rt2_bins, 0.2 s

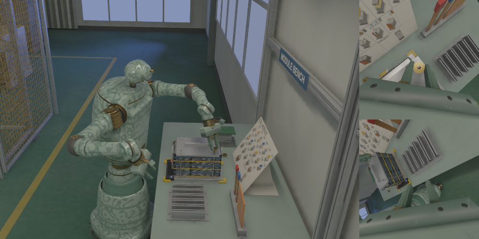R 421 -492 246, 26 52 -81, 1 -84 -54, 34. L 622 -98 209, 34 -22 -91, -54 -84 0, 27. Base. Camera 961 -1739 1155, -28 86 -43, 95 32 2

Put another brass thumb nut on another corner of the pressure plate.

0 128 128 128 128 128 128 177 128 128 124 128 128 128 255 128 128 128
